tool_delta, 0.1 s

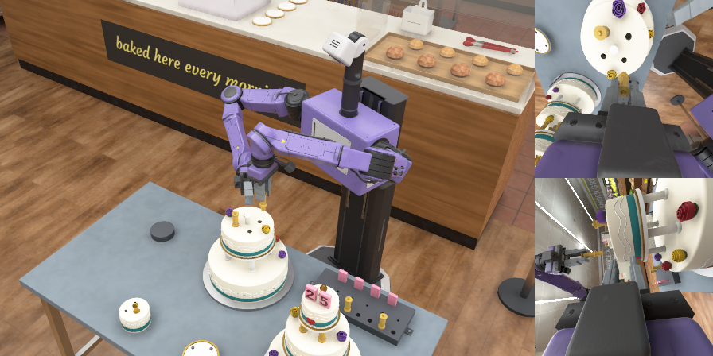R -55 1262 1489, 11 0 -99, 0 100 0, 22. L -6 1115 1336, 1 100 0, 55 -1 83, 22. Base. Camera 2202, 0 62 79, 100 -1 0

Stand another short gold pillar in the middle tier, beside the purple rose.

R500500500 L552499500501501499478 B500500500
